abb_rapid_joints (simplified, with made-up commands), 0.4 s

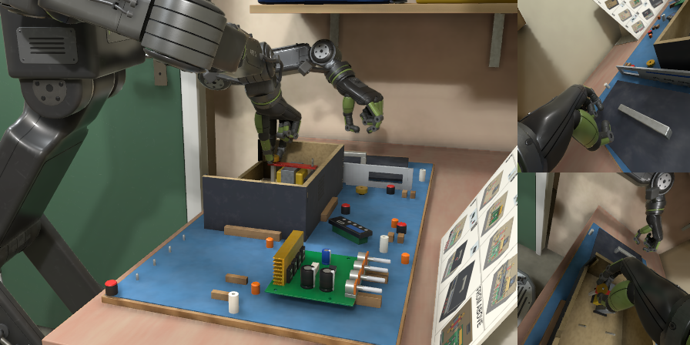R joints 76 31 -101 111 61 -42 19, 386 21 89, -1 0 -100, 33 94 0, 14, tips 12 35 124, 25 61 125, 7 67 125, -10 43 56, -22 42 51. L joints 34 36 -26 81 66 -59 -29, 582 240 86, 13 -12 -98, -75 63 -17, 11, tips 18 -28 106, 18 -66 108, 6 -43 74, -10 -40 66, -22 -39 60. Torso joints 444. Base. Camera 500 -1087 390, -12 95 -29, 99 12 -1
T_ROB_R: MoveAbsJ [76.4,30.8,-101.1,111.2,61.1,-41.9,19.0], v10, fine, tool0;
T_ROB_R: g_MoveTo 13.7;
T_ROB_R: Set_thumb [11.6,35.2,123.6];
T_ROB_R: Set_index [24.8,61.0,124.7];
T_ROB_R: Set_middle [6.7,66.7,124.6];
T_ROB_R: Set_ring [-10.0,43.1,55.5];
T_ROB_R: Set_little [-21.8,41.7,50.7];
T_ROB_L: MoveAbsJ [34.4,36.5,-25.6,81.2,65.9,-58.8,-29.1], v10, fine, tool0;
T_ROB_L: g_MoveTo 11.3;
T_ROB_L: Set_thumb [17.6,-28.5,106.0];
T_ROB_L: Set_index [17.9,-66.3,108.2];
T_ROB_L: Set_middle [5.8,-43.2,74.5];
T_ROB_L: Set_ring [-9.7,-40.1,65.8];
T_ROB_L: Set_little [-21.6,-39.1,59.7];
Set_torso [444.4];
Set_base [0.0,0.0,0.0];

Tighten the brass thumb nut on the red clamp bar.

T_ROB_R: MoveAbsJ [71.0,30.4,-96.4,115.1,44.2,-52.4,42.1], v60, fine, tool0;
T_ROB_R: g_MoveTo 0.2;
T_ROB_R: Set_thumb [27.6,60.1,112.6];
T_ROB_R: Set_index [21.6,50.9,121.1];
T_ROB_R: Set_middle [6.1,55.1,119.9];
T_ROB_R: Set_ring [-10.1,43.4,55.3];
T_ROB_R: Set_little [-21.4,41.7,50.7];
T_ROB_L: MoveAbsJ [34.6,36.4,-25.6,80.9,65.9,-58.8,-29.2], v10, fine, tool0;
T_ROB_L: g_MoveTo 11.4;
T_ROB_L: Set_thumb [17.6,-28.4,106.0];
T_ROB_L: Set_index [18.3,-65.6,108.1];
T_ROB_L: Set_middle [5.8,-43.2,74.6];
T_ROB_L: Set_ring [-9.7,-40.2,65.7];
T_ROB_L: Set_little [-21.4,-39.1,59.7];
